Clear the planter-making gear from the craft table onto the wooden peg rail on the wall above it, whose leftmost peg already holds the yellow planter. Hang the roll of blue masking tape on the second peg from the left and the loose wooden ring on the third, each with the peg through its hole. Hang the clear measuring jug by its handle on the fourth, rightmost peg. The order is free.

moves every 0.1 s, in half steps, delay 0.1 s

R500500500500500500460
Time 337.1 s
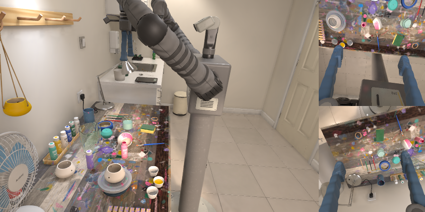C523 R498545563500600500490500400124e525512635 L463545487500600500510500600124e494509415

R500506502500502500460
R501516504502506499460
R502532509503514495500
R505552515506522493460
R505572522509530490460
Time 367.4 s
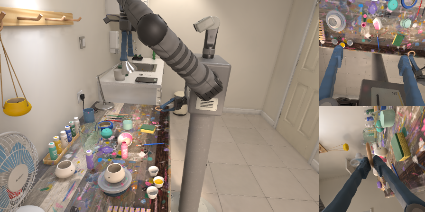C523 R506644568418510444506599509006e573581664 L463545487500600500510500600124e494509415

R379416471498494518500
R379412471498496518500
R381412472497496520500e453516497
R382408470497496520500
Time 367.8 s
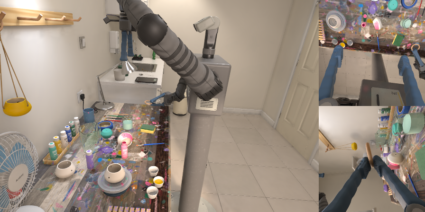C523 R487631563419501441496600508006e568582664 L463545487500600500510500600124e494509415

R384406468497494520500
R386406469497494520500
R388404469497494520500
R388404469497496520500
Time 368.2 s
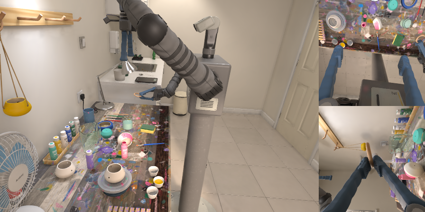C523 R468616558422492438485599506006e559586663 L463545487500600500510500600124e494509415

R391400468497496520500
R392400468497496520500
R395396467499496520500
R397396467499494520500
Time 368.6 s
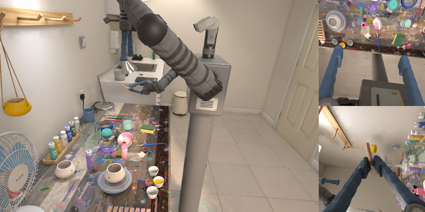C523 R451600553425482436474596504006e547589660 L463545487500600500510500600124e494509415

R399394466497494520500e410504470
R399392466497494520500
R402390464497496520500
R404388465497496522500
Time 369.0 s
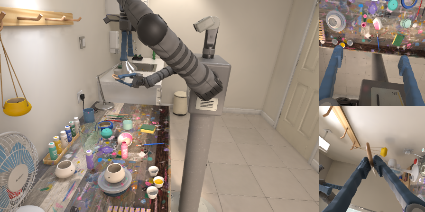C523 R435584547430474434463593502006e533590655 L463545487500600500510500600124e494509415

R408386464497496522500
R412384464497494522500
R414382463497494522500
R416380463497494522500e412464448
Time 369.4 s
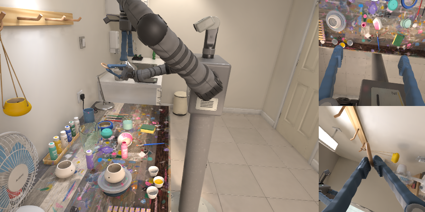C523 R421565541436464432452588499006e519589647 L463545487500600500510500600124e494509415

R417380462499494520500
R421378462499496520500
R422376463497496520500
R427374462497496522500e423426436
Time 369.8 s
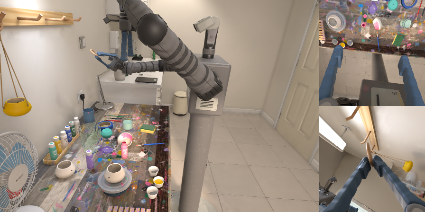C523 R408546535443456431442582497006e505581639 L463545487500600500510500600124e494509415

R429372460497494522500
R432370459497494522500
R436370460497494520500
R438370460497496520500
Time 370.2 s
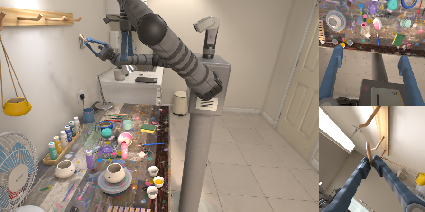C523 R397526529451449429433574493006e493567627 L463545487500600500510500600124e494509416

R445374462497496520500e449416412
R451386466498496518500
R462406470498496516500
R470428478499498512500
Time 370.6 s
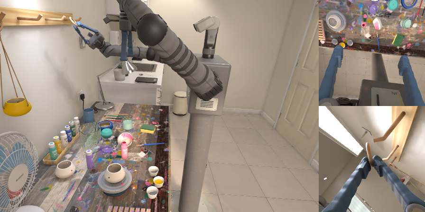C523 R389507523459443429426566490006e486555613 L463545487500600500510500600124e494509416

R481454485
R489476493
hold
hold
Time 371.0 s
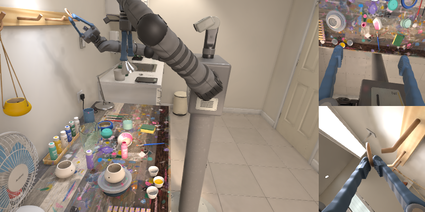C523 R386502521461442429424564489006e484551608 L463545487500600500510500600124e494509415

hold
R500500500
hold
R494506501
R485514501
R473528502
R465536502
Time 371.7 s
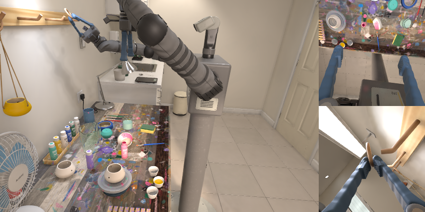C523 R385503521461442429424564489006e483552606 L463545487500600500510500600124e494509415

R458540502
R458540502
R460536503
R465530502
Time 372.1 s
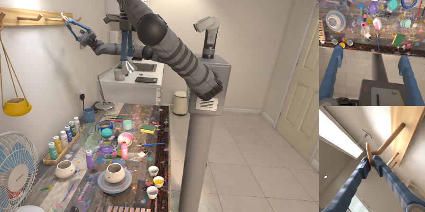C523 R379509522461442428424564489006e481554600 L463545487500600500510500600124e494509415

R469520501
R473514500500502500500
R479508501
R485504501
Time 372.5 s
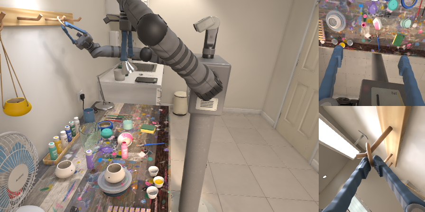C523 R374512522461442429424564489006e479556593 L463545487500600500510500600124e494509415

hold
R494502499500500500520
hold
R498502500
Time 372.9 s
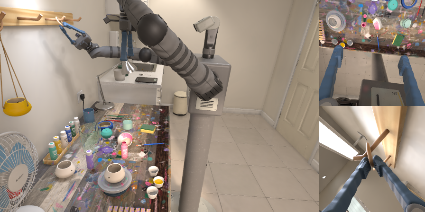C523 R373512522461441429423563490006e478556590 L463545488500600500510500600124e494509415

hold
hold
hold
hold
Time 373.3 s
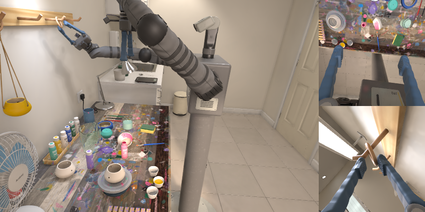C523 R372513522461442429424564490026e478556591 L463545487500600500510500600124e494509415

R503504505
R505508512
R511518521
R517524531
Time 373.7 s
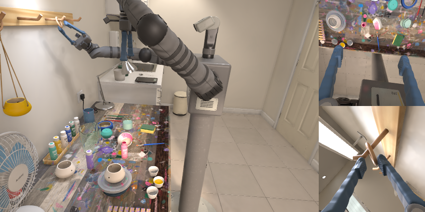C523 R373513523461442429424564490026e479556593 L463545487500600500510500600124e494509415

R531532532e518512572
R544532531
R563534521
R575530512
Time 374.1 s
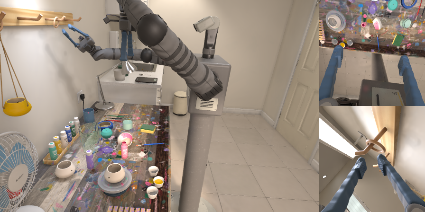C523 R378518528461442429424564490026e482559605 L463545487500600500510500600124e494509415

R575524504
R562516500
R539510499
hold
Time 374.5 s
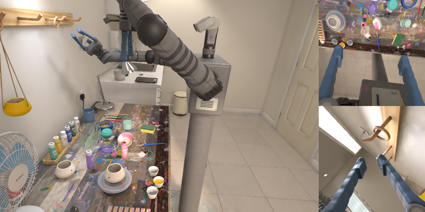C523 R388522529460442429424564490026e487563617 L463545487500600500510500600124e494509415

hold
R502500499
hold
hold
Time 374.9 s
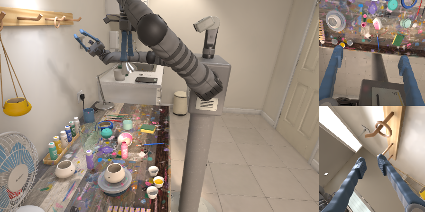C523 R390522529461442429424564490026e487564618 L463545487500600500510500600124e494509415

hold
hold
L500502502500500500460
L497510505500496500460
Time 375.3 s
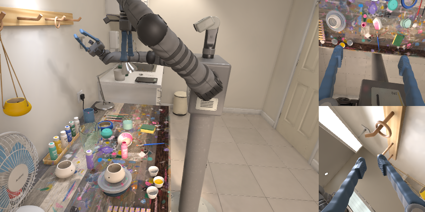C523 R390522528461442429424564490026e487564617 L463545487500600500510500600124e494509415

L491524512500492498460
L482546522503484497500
L474566533503478495460
L465588545503468495460
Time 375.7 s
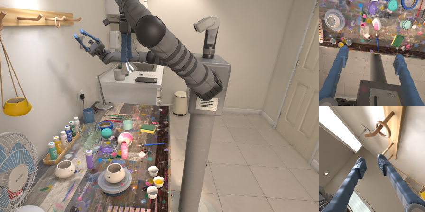C523 R390522528461442429424564490026e487564617 L461549490501600501505499600084e490512417

L458606556504464493462
L453618561506460493500
L452624563506458493500
L452624565506456493500
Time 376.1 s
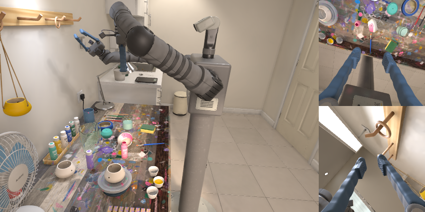C523 R390522529461442429424564490026e487564617 L455566498505600503485498599046e481523422

L452624565506456493500
L450624564506456493500
L450624564506456493500
L450624564506456493500e459594544
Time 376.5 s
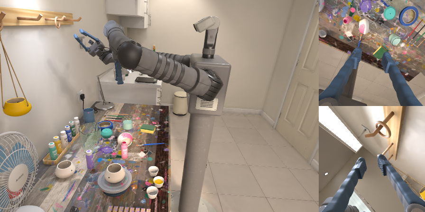C523 R390522528461442429424564490026e487564617 L447585508508599507462496592046e473536428

L450624564506456493500e463596545
L452624565506458493500
L450624564506458493500
L450624564506456493500
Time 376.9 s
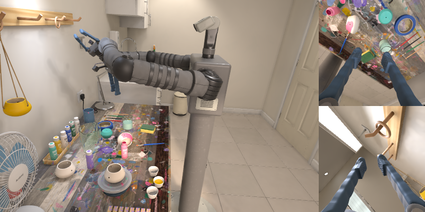C523 R390522528461442429424564490026e487564617 L439605518510599512441497581046e467551436

L450624564505456495500
L450624564505456495500
L450624564505456495500
L450622564506456493500
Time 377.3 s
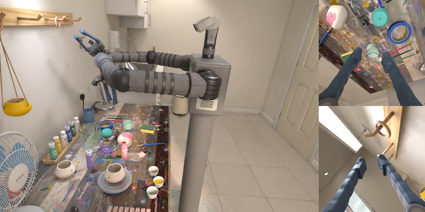C523 R390522528461442429424564490026e487564617 L431624528511598516423498564046e465564446

L450620562506458493500
L454610557505462495500
L459598550505466497500
L468574538504474499500
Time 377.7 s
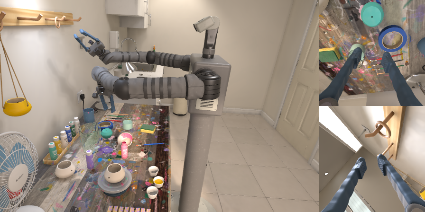C523 R390522528461442429424564490026e487564617 L424643538511597521411500545046e465576457

L477554527502480499500
L486530517502488500500
hold
hold
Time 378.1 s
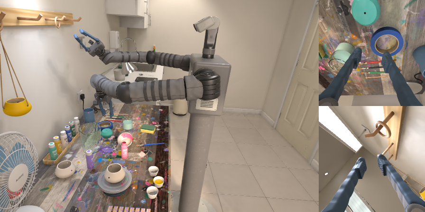C523 R390522528461442429424564490026e487564617 L420652543510597524407501536046e466581462

hold
hold
L500512502
L501526504
L504550511e508536516
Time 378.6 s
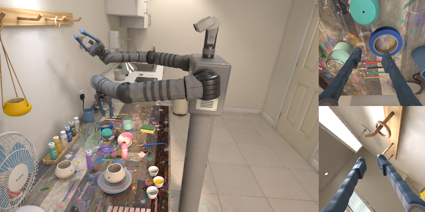C523 R390522528461442429424564490026e487564617 L420653543509597524406500535046e466581463

L506570516
L507582520
L509584523
L508576518
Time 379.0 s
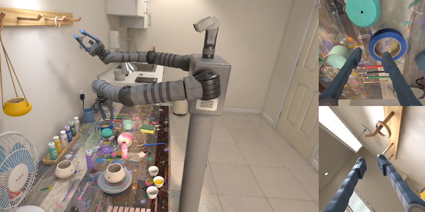C523 R390522528461442429424564490026e487564617 L421663545510597524406501535046e469589467

L506566516
L505556514
L505548514
L504540511
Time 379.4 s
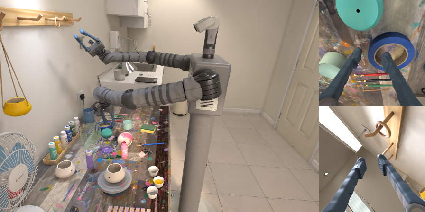C523 R390522528461442429424564490026e487564617 L422674548510597524406500535046e471593472

L502530507
L501518504
hold
hold
